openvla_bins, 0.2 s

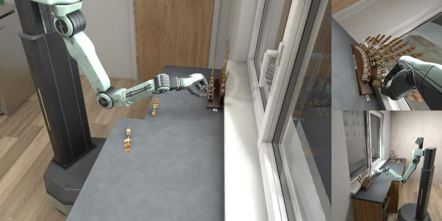R 199 -91 1489, 66 59 47, 60 -79 16, 2, tips 19 42 149, 21 71 150, 8 54 76, -13 51 67. Base. Camera 1643, 1 -82 -57

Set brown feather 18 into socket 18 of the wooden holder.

132 110 143 97 130 86 0 128 128 128 128 128 128 128 128 128 128 128 128 128 128 128
